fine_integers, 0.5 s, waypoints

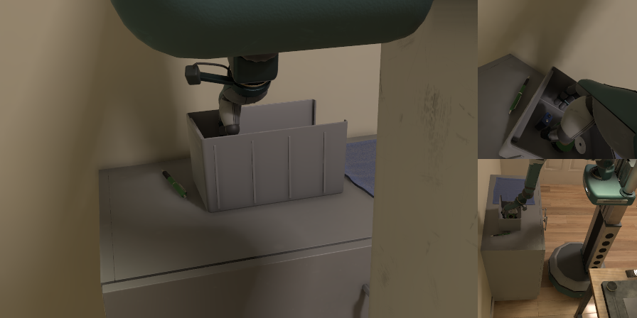R 613 30 75, 2 12 -99, 99 -14 0, 53, tips 15 13 125, 21 81 125, 4 81 126. Camera -214 204 382, 91 -21 -36, -24 -97 -5
61284,3008,7531,-23131,-20037,-1415,5294,1529,1298,12453,2130,8111,12521,359,8074,12563

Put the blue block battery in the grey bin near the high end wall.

59736,-141,17425,-23087,-20077,-1392,6287,1532,800,12431,2126,8567,12497,365,8625,12533
